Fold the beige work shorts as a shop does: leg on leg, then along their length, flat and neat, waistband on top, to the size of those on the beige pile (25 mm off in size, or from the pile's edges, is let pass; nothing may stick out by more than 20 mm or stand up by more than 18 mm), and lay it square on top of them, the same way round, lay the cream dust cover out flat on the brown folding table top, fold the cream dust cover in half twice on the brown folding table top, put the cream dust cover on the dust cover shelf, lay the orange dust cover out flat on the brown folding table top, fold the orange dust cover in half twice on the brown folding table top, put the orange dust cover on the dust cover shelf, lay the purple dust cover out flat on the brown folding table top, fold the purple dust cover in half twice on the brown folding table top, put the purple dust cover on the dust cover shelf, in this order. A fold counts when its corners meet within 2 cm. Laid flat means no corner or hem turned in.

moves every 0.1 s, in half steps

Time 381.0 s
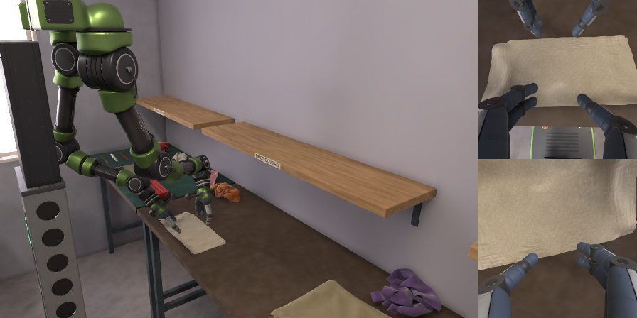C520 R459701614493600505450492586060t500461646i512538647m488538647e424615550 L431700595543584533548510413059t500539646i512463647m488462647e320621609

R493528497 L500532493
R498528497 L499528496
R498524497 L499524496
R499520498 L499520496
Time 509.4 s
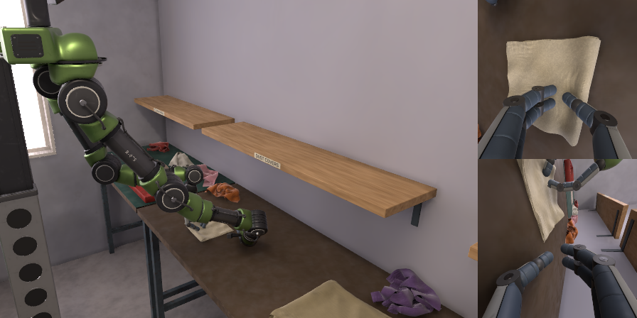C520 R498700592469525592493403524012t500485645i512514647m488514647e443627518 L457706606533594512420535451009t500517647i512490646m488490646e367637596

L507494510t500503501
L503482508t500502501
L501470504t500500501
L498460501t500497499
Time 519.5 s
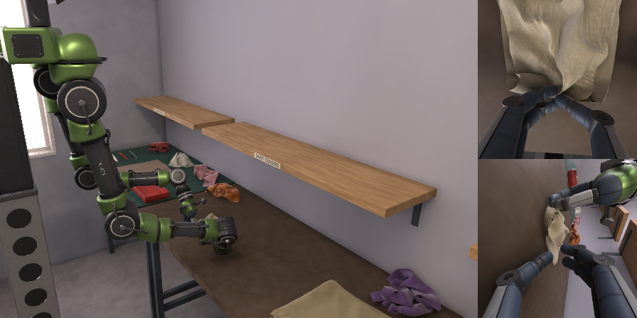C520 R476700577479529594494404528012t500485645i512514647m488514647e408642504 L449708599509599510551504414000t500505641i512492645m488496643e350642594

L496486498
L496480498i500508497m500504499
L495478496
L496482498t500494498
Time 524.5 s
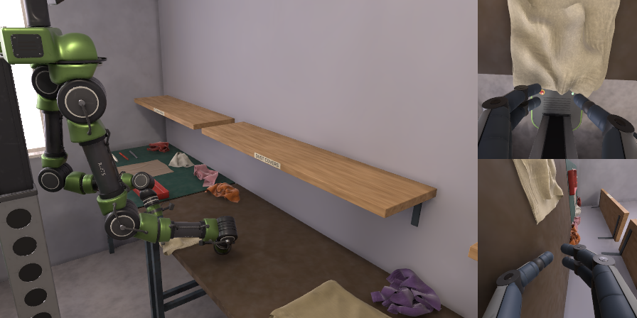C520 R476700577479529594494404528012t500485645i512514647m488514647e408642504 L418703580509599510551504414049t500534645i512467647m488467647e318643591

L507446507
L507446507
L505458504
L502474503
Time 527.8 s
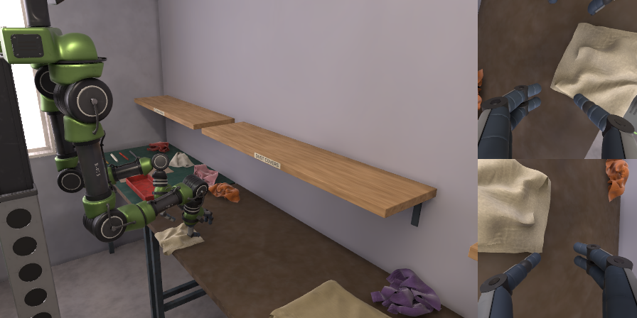C520 R461695583524579557558442556050t500466645i512533647m488533647e396644502 L433693610547587511441541430049t500534645i512467647m488467647e334644592

R476496508489526515500 L518506524506542491500
R477494506489526515500 L519506526506542491500
R479494508489524515500 L518506524506538491500
R484496505491518511500 L513504518503528493500
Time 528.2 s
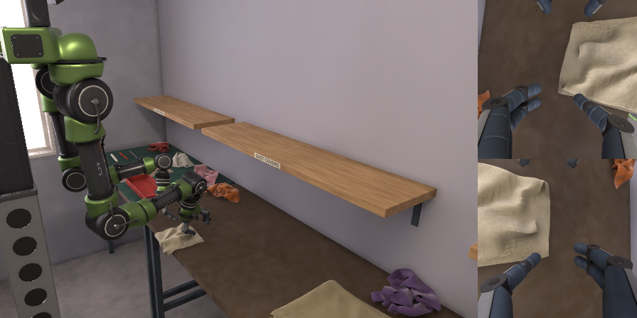C520 R457695584525584548570450550050t500466645i512533647m488533647e397644503 L436694614553585502429546446049t500534645i512467647m488467647e338644593

R490498503 L507502510502516496500
hold
hold
L497498500
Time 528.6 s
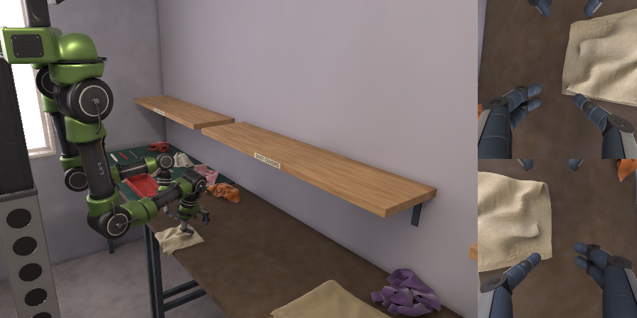C520 R456695585524586545574454549050t500466645i512533647m488533647e398643504 L437694615555584499427547451049t500534645i512467647m488467647e339643594

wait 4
R500500500
hold
hold
hold
R494508502498502501500t500504500i500496500m500495500
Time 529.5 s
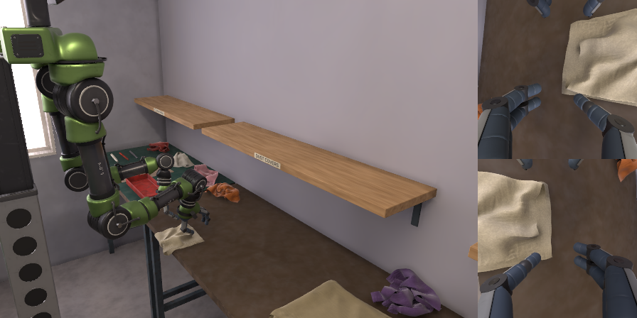C520 R456695585524586545574454549050t500466645i512533647m488533647e398643504 L437694615555584499427547451049t500534645i512467647m488467647e339643593

R489518505496502501500t500503500i500498500m500497500
R484526509494502502500t500508499i500494499m500494499
R485530511493502500500t500502500i500498500m500498500
R489528508t500507499i500494499m500494499
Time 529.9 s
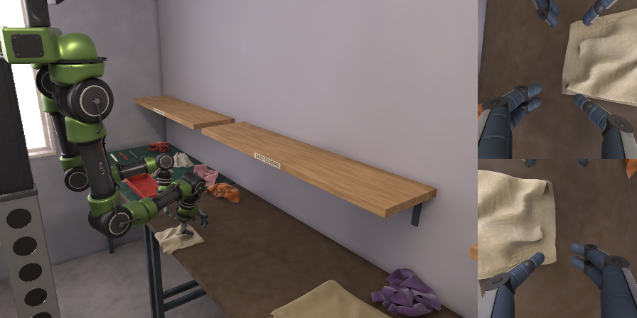C520 R455699586524587542575456549040t500471645i512528646m488528647e398643505 L437694615555584499427547451049t500534645i512467647m488467647e339643593

R491528504t500499500i500499500m500500501
R496524501m500501500
R497524500m500502500
R499522498
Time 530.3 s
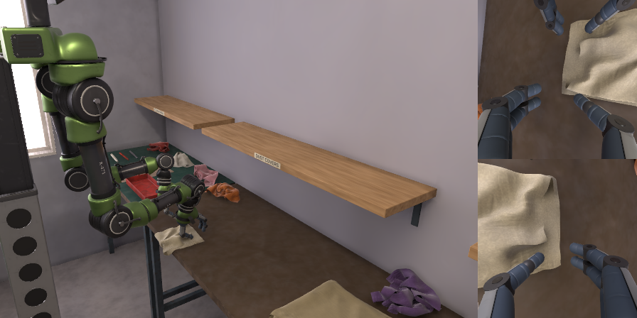C520 R454703587524588541575456549040t500471645i512527646m488528647e399643506 L437694615555584499427547451049t500534645i512467647m488467647e339643594

R499522498
R504516499i500501500
R512510499
R517506500
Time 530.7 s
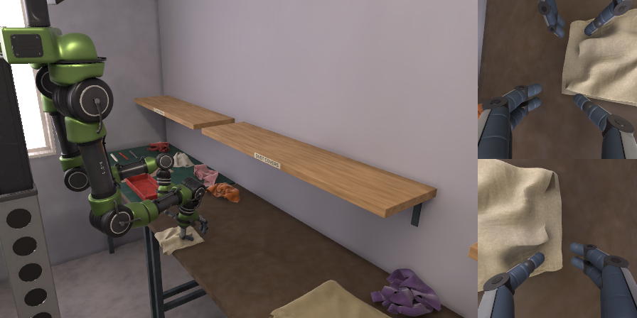C520 R455705587524588541575456549039t500472645i512528646m488528647e399643506 L437694615555584499427547451049t500534645i512467647m488467647e339643593

R522504499t500499501
R523504498
R524504500
R524504500500500500500t500497501
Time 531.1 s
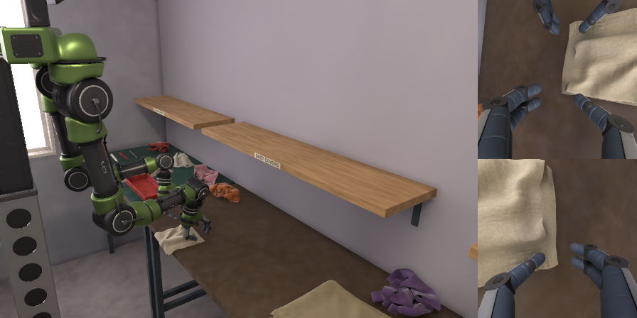C520 R458705587524588541575456549038t500473645i512528646m488528647e401643508 L437694615555584499427547451049t500534645i512467647m488467647e339643594

R522504499
R523504498t500496502
R522502499
R517492500t500496502
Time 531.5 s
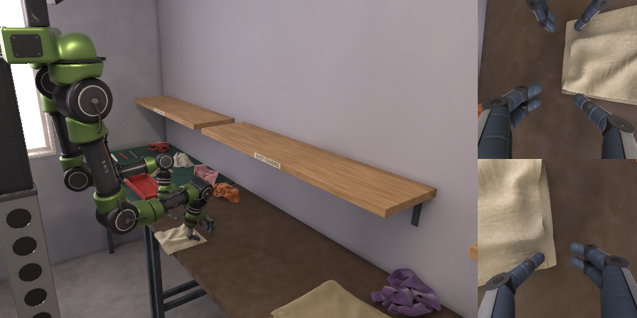C520 R461705587523588541576457549040t500471646i512528646m488528647e403643510 L437694615555584499427547451049t500534645i512467647m488467647e339643594

R510482497
R498468487t500497501
R485456476
R475450469t500501499
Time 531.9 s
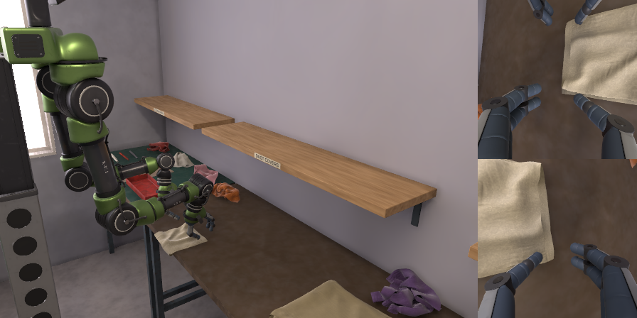C520 R461700585524588541576457549043t500468647i512528646m488528647e402643509 L437694615555584499427547451049t500534645i512467647m488467647e339644594

R474450467t500502499
R480464475t500502499
hold
hold
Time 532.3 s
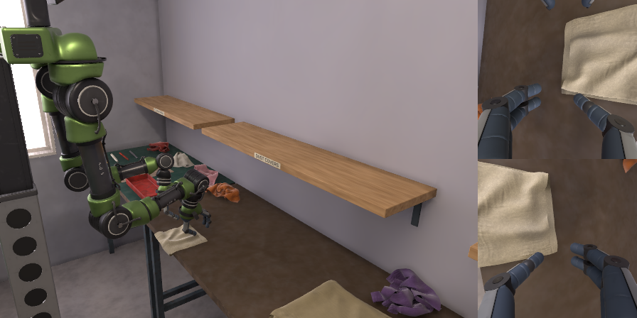C520 R458695582524588541575456549041t500470646i512528646m488528647e399643505 L437694615555584499427547451049t500534645i512467647m488467647e339643593

hold
hold
hold
R504500495505490494500t500505500i500497500m500496500 L485498489504500495500
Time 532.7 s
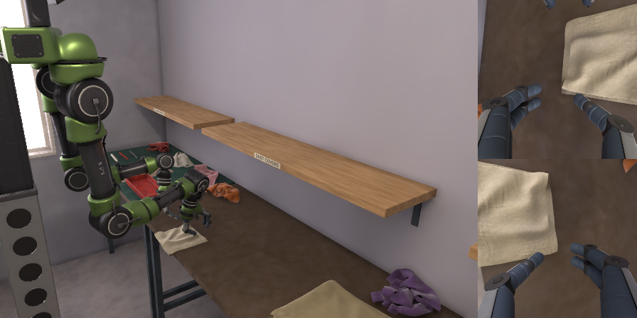C520 R458695582524588541575456549040t500471646i512528646m488528647e399643505 L437694615555584499427547451049t500534645i512467647m488467647e339643594

R510502490511482487500t500513500i500489500m500488500 L473498480507500490500
R515502487516474481500m500488500 L463498473511500485500
R517502485519470479500t500506500i500489500m500490500 L459496471511500482500
R518502484519468479500t500504500i500496500 L458496469511500482500
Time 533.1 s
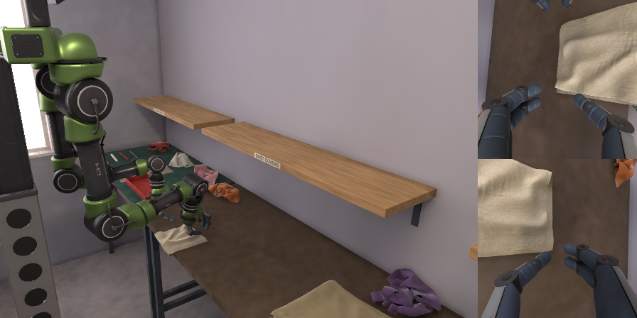C520 R461695580525582552564446555017t500482646i512516646m488516647e396644502 L432694612561579503431555454049t500534645i512467647m488467647e330644590

R518504484519468479500t500502499i500501500m500499500 L458498469511500482500
R518504484519468479500t500506498i500498499m500497499 L458498469511500482500
R519504486519468479500t500501500i500498500m500499500 L458498469511500482500
R518502484519468479500t500504499i500497499m500496499 L458498469511500482500
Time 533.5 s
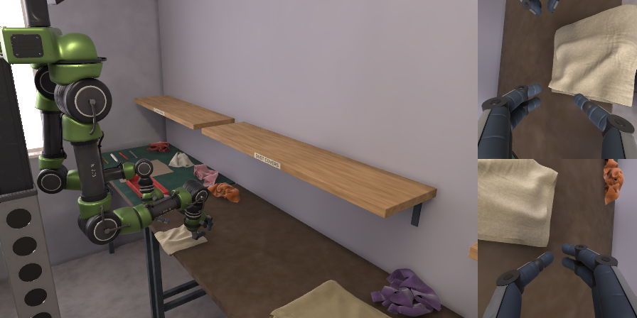C520 R464696578524573564547434558012t500486645i512515646m488514646e392644498 L426693607568573508436565458049t500534645i512467647m488467647e317643587

R518502484519468479500t500508497i500494498m500493498 L458498469511500482500
R518502484519468479500t500499501i500499501m500501501 L458498469511500482500
R519504486519468479500m500503501 L458500469513500481500
R519506486523468484500 L458510469513500481500
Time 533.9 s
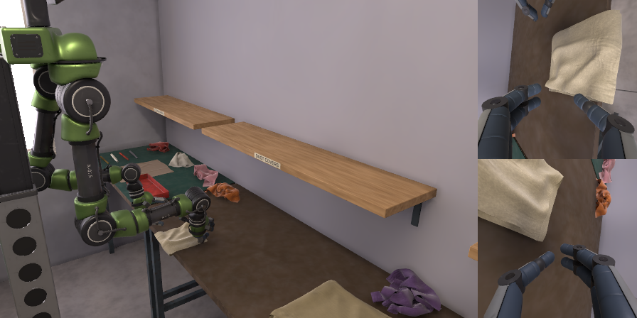C520 R467696576519563575529423557010t500486645i512513647m488513647e390644497 L420693602575565513443573462049t500534645i512467647m488467647e305640585

R519508489527466486500 L455522468514502478500
R519510489529466489500t500499500 L454530467515502477500
R520512490530464490500 L453534465514502475500
R520512490529464492500 L453536465514502475500
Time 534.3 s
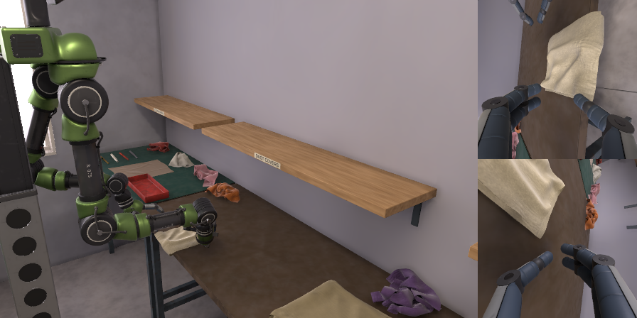C520 R470698575506550587514414549012t500485646i512514647m488514647e391644498 L413698597582554517453582469049t500534645i512467647m488467647e293635588

R519512491529464492500 L451536466514504475500
R520512490529466492500 L454536467514504475500
R520514490529466492500 L454536467514504475500
R520512490529464492500 L454538467514502475500
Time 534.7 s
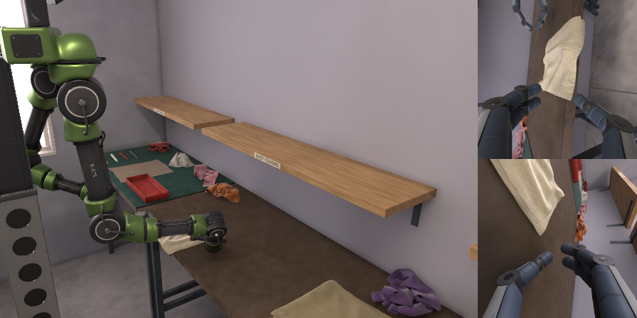C520 R473700574491536593502407536012t500485646i512514647m488514647e398644500 L406703593589541520464590476049t500534645i512467647m488467647e285631597

R519512491527466493500 L455536466514502478500
R513508493521476495500 L468524473510504483500
L481512484505502489500
hold
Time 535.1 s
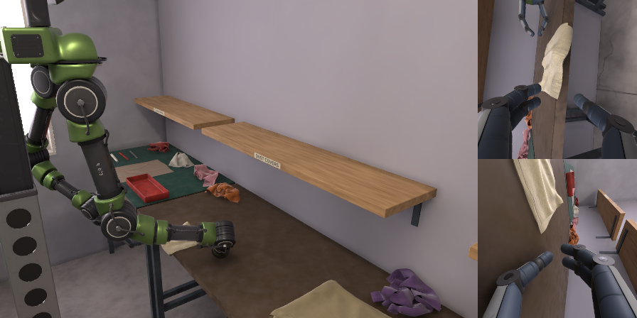C520 R475701573479526594495403525012t500485646i512514647m488514647e406643502 L401707589592532520471594481049t500534645i512467647m488467647e286629611

R500498497502498499500
hold
L499500498
hold
R495498496498502501500t500496500i500504500m500504500
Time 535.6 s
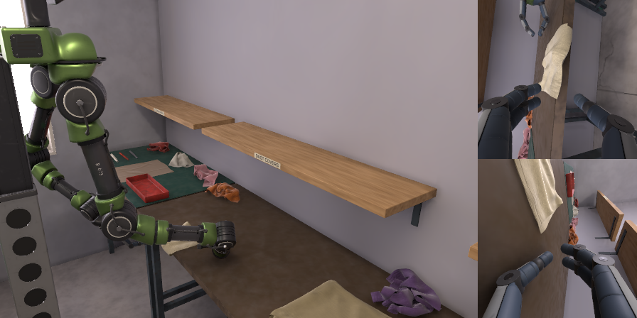C520 R475701573479526594495403525012t500485646i512514647m488514647e406643503 L401707589593532521472594481049t500534645i512467647m488467647e286629612

R475494489495510504500t500488500i500512500m500512500
R453490480491522504500t500482500i500519500m500518500
R436484473489530505500
R428480468487534507500
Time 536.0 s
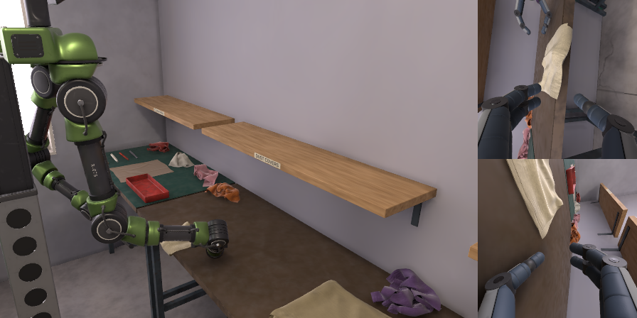C520 R470700571487529595499404529043t500469646i512529647m488529647e397644500 L401707589593532521472594481049t500534645i512467647m488467647e287629612

R427478467487536507500
R427478467487536507500
R428480468487536507500
R426482470489536508500
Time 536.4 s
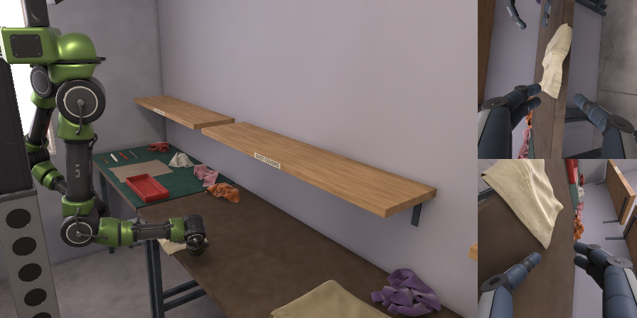C520 R459697566504536593509407536050t500466646i512533647m488533647e378642494 L401707589593532521472594481049t500534645i512467647m488467647e287629612

R418496475493538507500
R408514483499540506500
R401528490504542502500
R400534491506542501500
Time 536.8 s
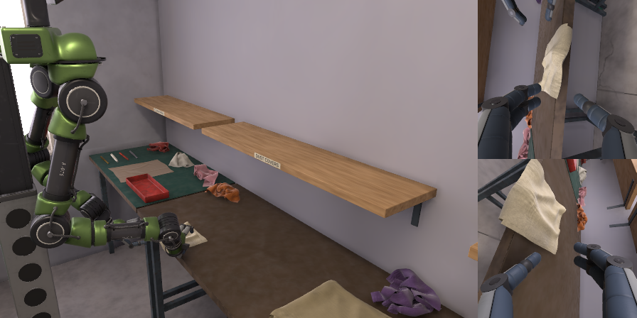C520 R446698563522539589520408535050t500466646i512533647m488533647e361637484 L401707589593532521472594481049t500534645i512467647m488467647e287629612

R403534492506542501500
R409532490507540503500
R425530492507534500500 L506502501
R446528497507526500500 L512506503
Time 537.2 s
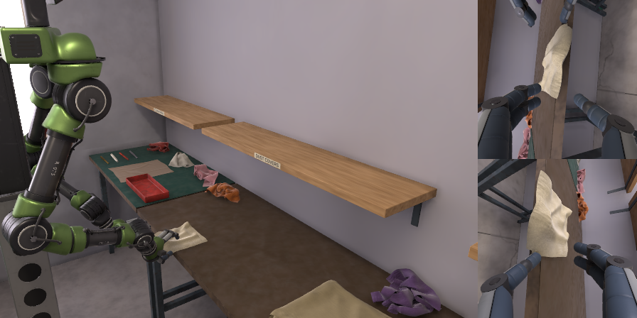C520 R432703562541537583527408528050t500466646i512533647m488533647e359630464 L401707589593532521472594481049t500534645i512467647m488467647e287630611

R462528503506520498500 L520510503
R470528507506518498500 L522512504
R473530507504516499500 L524512505
R474528509504516499500 L524512505
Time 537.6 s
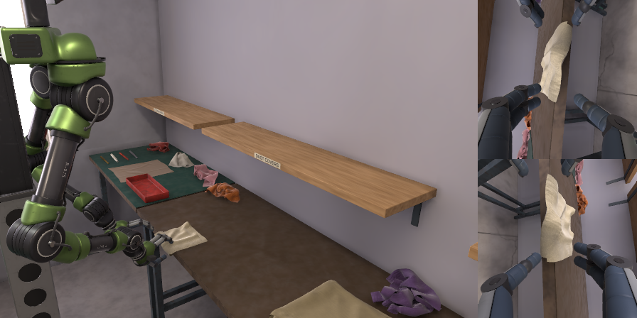C520 R426708562550534579528407522050t500466646i512533647m488533647e372630454 L404709589593532521472594481049t500534645i512467647m488467647e288631607

R487522512504514499500 L527510510
R505514516 L531508515
R522506521 L535504521
R532502524 L535504524
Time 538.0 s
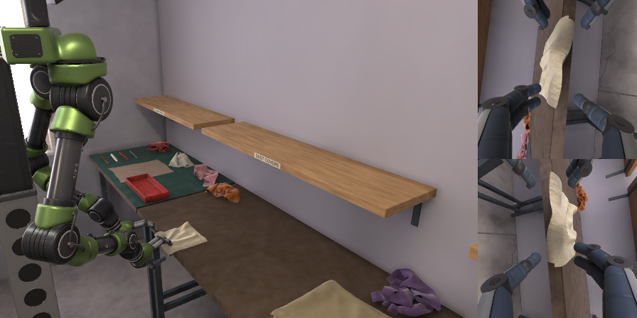C520 R426711565555532577529406519050t500466646i512533647m488533647e380632454 L409710591593532521472594481049t500534645i512467647m488467647e290633602

R531494522 L531494522
R525484517498500504500 L523484515498500504500
R517476510496500505500 L515474511496500505500
R512470506495500506500 L512470506496500508500
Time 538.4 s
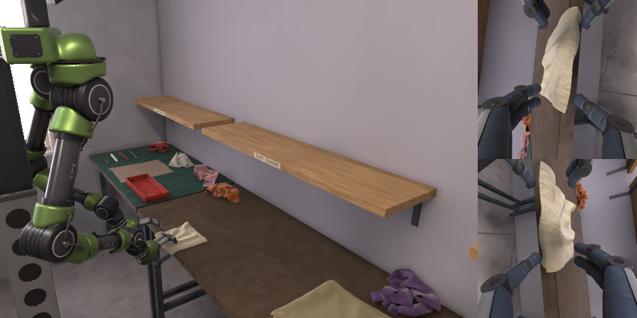C520 R430709568555534577531407519050t500466646i512533647m488533647e376633458 L413708594592533520471594480049t500534645i512467647m488467647e291634596

R508468504494500509500 L508468504494500509500
R508468504494500509500 L508468504494500509500
R508468504493500510500 L508468504493500510500
R506470505493500510500 L506470505493500510500
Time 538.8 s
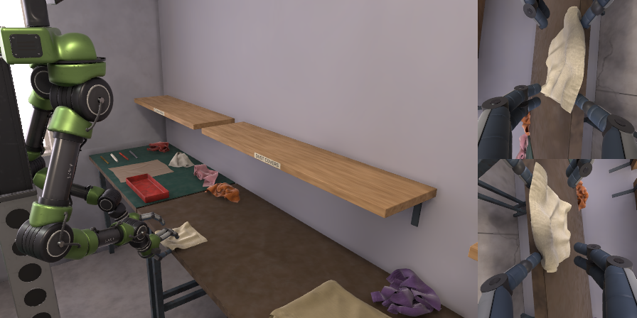C520 R432704568553539575535409522050t500466646i512533647m488533647e373633459 L414704595590538519466591478049t500534645i512467647m488467647e290634594

R506476505494500509500 L505476504
R504484505 L504484502496500505500
hold
R501496502
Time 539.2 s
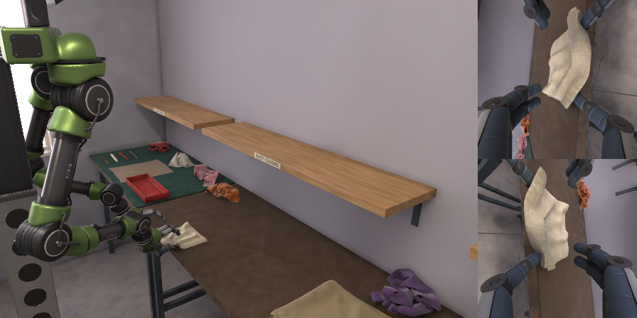C520 R432701569551543574538411525050t500466646i512533647m488533647e372633460 L415701595589542518463589475049t500534645i512467647m488467647e290634592

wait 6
L500500500
hold
hold
R505500504498500504500 L508502504498500504500
R510502507494500509500 L513502508494500509500
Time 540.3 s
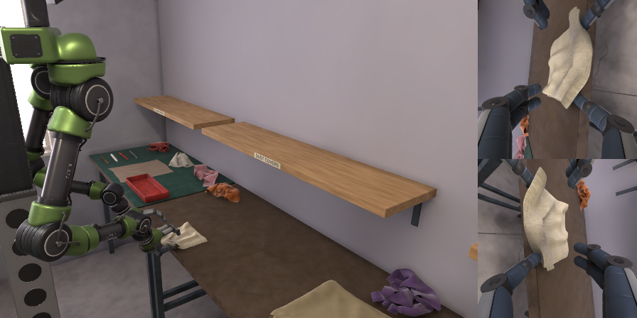C520 R433701569551544574539412525050t500466646i512533647m488533647e372633460 L415701596588543518462589475049t500534645i512467647m488467647e291634592

R515502511493500510500 L518502511491500511500
R518502511492500513500 L518502511491500511500
R519502513492500513500 L519500513491500511500
R519500513492500513500 L519500513491500511500
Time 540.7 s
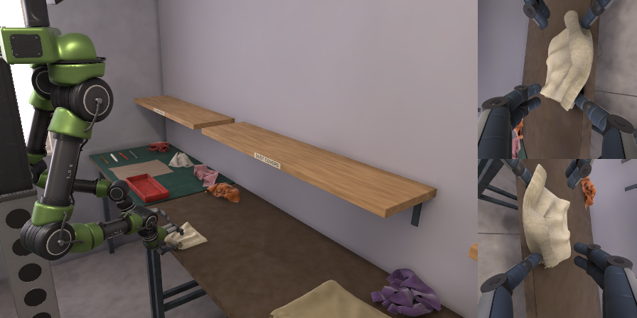C520 R435702571548550572545415529050t500466646i512533647m488533647e372635465 L418701597586549516456585471049t500534645i512467647m488467647e295636589

R519500513493500510500 L519498513493500510500
R519500513493500510500 L519500513493500510500
L514500509496500508500
R509500506t500499500
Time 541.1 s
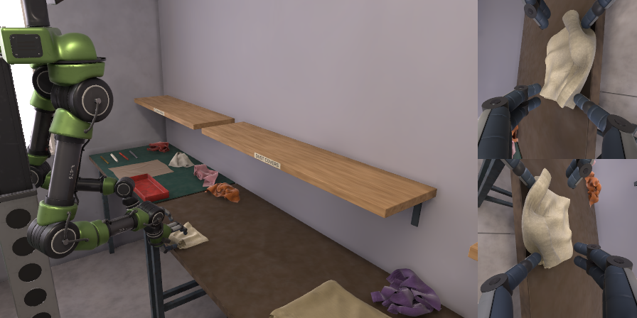C520 R438702573545555570549419531050t500466646i512533647m488533647e373637470 L421702599583554514452582468049t500534645i512467647m488467647e299638587

hold
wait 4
R500502500
hold
R500502500
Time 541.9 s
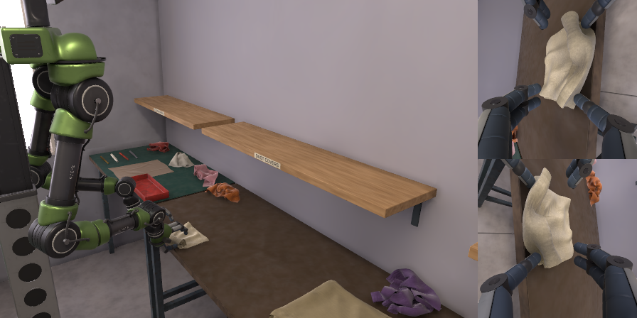C520 R438702573545555570550419532050t500466645i512533647m488533647e373637471 L421702599583555514452581468049t500534645i512467647m488467647e300638587

hold
hold
R504502502493500510500 L503502500493500510500
R505504504487500519500t500498500 L505502504487500519500
R509504506483500527500 L509502506483500527500
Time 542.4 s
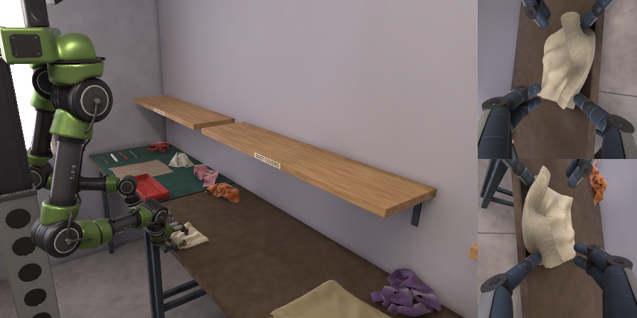C520 R439702573542560568554423535049t500467645i512533647m488533647e374638473 L421702600579560512447577465049t500534645i512467647m488467647e302639586

R509504506480500530500 L509504506481500531500
R509504506479498532500 L509504506479500532500
R508504504479498532500 L508504504479500532500
R508504504479500532500t500496501 L508502504478502531500
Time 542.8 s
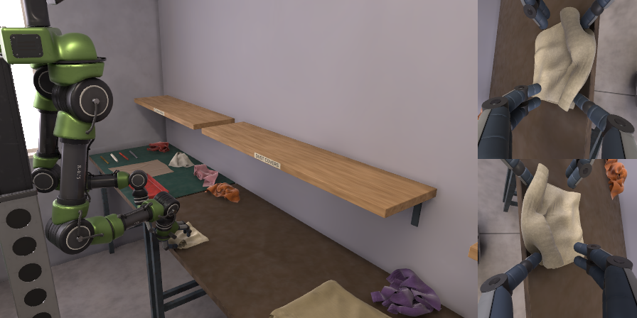C520 R440703574530573561566438543049t500467645i512533647m488533647e378641481 L423703600568573504435563457049t500533645i512467647m488467647e311641586

R508506504478500531500 L508504504478502531500
R506506505478500531500 L506504505478500531500
R506508505480500530500 L506506505481500531500
R505508504481500531500t500495501 L506506505481500531500
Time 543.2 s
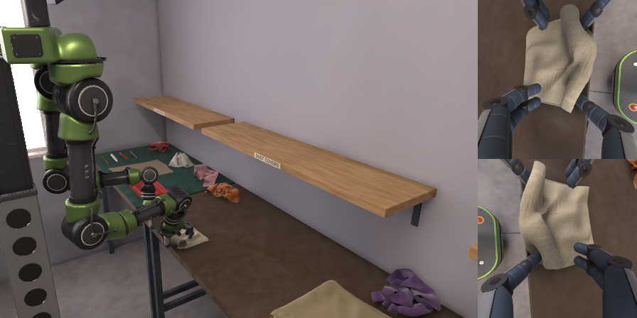C520 R441705574517584552575455548049t500467645i512533647m488533647e385643490 L424704601555583495426546451049t500533645i512467647m488467647e322643588

R505508504481500528500 L507506503481500528500t500501500
R504506502486500522500 L504504502485500521500
Rt500494500
hold
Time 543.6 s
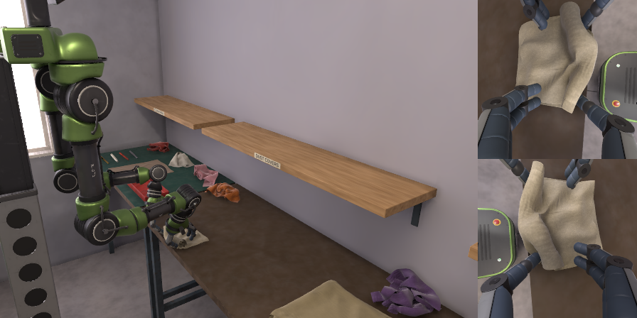C520 R441705575507589546579467551050t500466645i512533647m488533647e391644497 L424705601545588489422534448049t500533645i512467647m488467647e330644590

Lt500502500
hold
hold
hold
R495504496t500504501i500494500m500495500 L496502498501500502500t500495500i500505500m500505500
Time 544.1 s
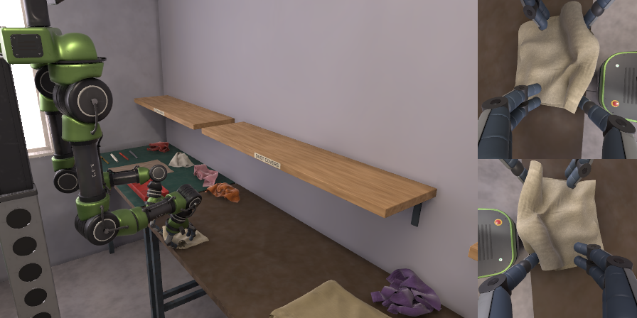C520 R441705575506589546580468551052t500465645i512533647m488533647e391644497 L424705601545588488421533448050t500535645i512467647m488467647e331644590

R491506494499500498500t500511501 L491504494t500490500
R487508492t500510500i500494500m500495500 L489506491t500490500i500505500m500505500
R488508494500500500500t500506500i500494500m500495500 L489506491498500501500t500495500i500505500m500505500
R491506494500500500500t500503500i500495500m500495500 L491504494t500497500i500505500m500505500
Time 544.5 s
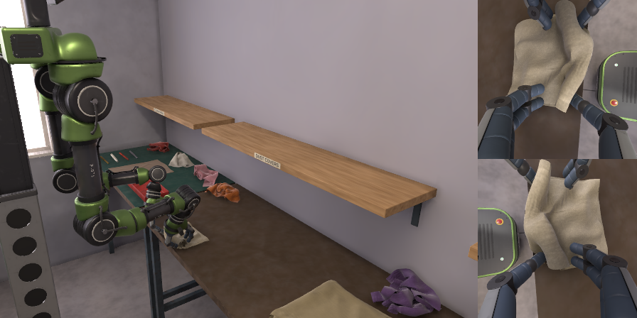C520 R440706574506589545580469552035t500475645i512527647m488527647e390644496 L423706600544589489421533448035t500525645i512473647m488473647e330644590

Rt500504499i500496499m500497499 Lt500498500i500502500m500502500
Rt500509497i500493498m500493498 Lt500493498i500505498m500505498
Rt500498500i500499500m500499500 Lt500488496i500509497m500509497
R498500501m500500501 Lt500502500i500501500m500501500
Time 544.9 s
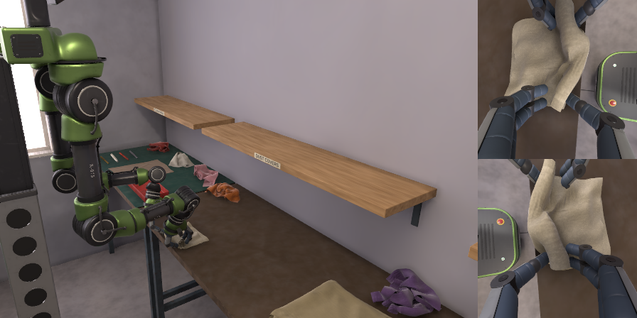C520 R439707573506589545580469552023t500481644i512521646m488522646e390644496 L422706600544589488421532448022t500518643i512479645m488479645e329644590

Rt500493502 Lt500506502
Rt500495502 L499498498i500496502
Rt500495502
Rt500495502
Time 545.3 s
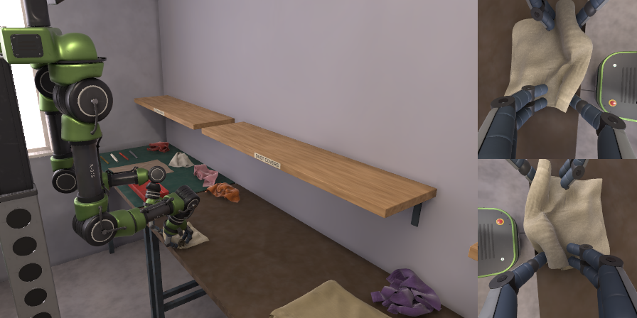C520 R439706574506589545580469552029t500477645i512522647m488523647e390644496 L422706600544589488421532448028t500523645i512477647m488477646e329644590

L498498497
Rt500495502 Lt500502501
Rt500494502
Rt500494501 Lt500502501
hold
Rt500494501 Lt500502500
Rt500494501
Rt500507501i500491500m500491500 Lt500491500i500508500m500507500
Rt500501500i500498500m500498500 Lt500488500i500512500m500511500
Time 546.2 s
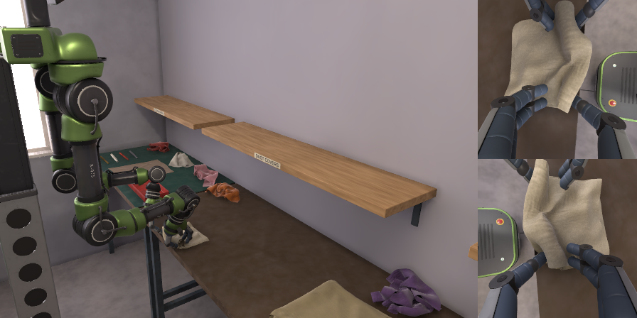C520 R439706573506589545580469552027t500478646i512521647m488522647e390644496 L422706600544589488421532448027t500523646i512478647m488478646e329644590

Rt500505499i500496499m500496499 Lt500492500i500508500m500508501
R499502498t500509497i500493498m500493498 Lt500496499i500504499m500503500
Rt500509497 Lt500498500i500503500m500503500
R499500498t500504499i500496499m500496499 Lt500497499i500502499m500502499
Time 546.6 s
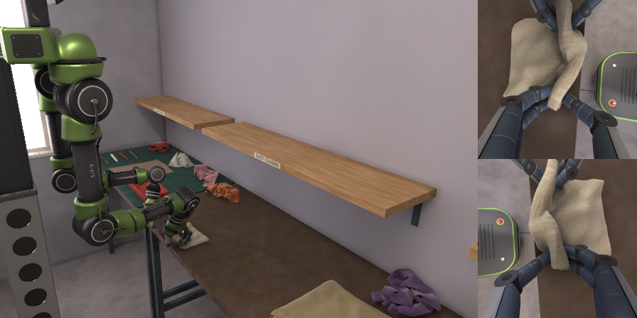C520 R439707573506589545580469552011t500487643i512514645m488514646e390644496 L422706600544589488421532448010t500514645i512487646m488486647e329644590

Rt500499501 Lt500495498i500504499m500504499
Rt500499501 Lt500492497i500506498m500506498
hold
hold
